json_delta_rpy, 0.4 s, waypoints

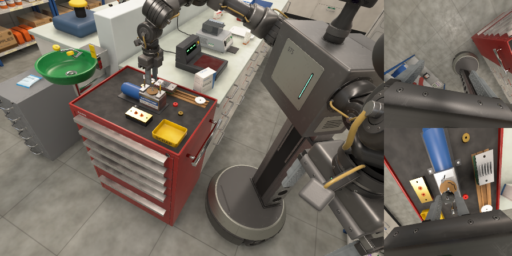R 615 -245 1039, 0 0 -100, -66 -75 0, 31. L 420 478 1256, 0 0 -100, 0 -100 0, 110. Camera 664 564 1576, -22 -66 -72, -97 21 10

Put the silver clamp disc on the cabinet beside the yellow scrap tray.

{"right": {"position": {"x": -16.1, "y": 30.0, "z": 38.9}, "rotation": {"roll": -0.2, "pitch": 0.1, "yaw": -11.3}, "grip": 0.00}, "left": {"position": {"x": -0.1, "y": 0.2, "z": 0.0}}}
